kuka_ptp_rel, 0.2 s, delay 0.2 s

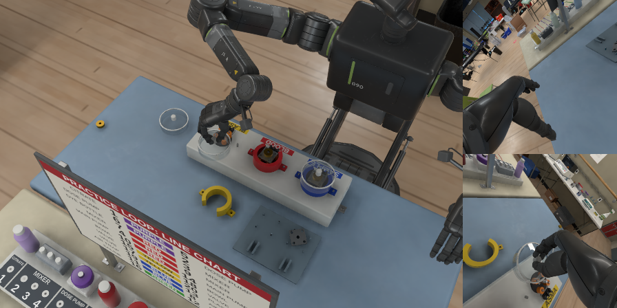R joints 131 56 -116 122 72 -101 120, 468 -318 157, 1 -1 -100, 50 -87 1, 7, tips 15 35 125, 24 55 125, 6 59 126, -10 43 56, -22 42 51. L joints 90 83 -62 130 73 -79 47, 439 327 179, 0 0 -100, -100 0 0, 96, tips 15 12 123, 21 -106 124, 4 -106 125, -13 -107 122, -28 -104 102. Torso joints 167. Base. Camera 1130 148 1200, -50 -31 -81, -53 85 0

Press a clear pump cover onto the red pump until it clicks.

R: PTP_REL {A1 3.81, A2 -8.83, A3 -1.66, A4 2.49, A5 7.79, A6 2.19, A7 9.92}
R: GRIP(0.0)
L: PTP_REL {A1 0.00, A2 -0.05, A3 -0.01, A4 0.03, A5 -0.04, A6 -0.05, A7 0.06}
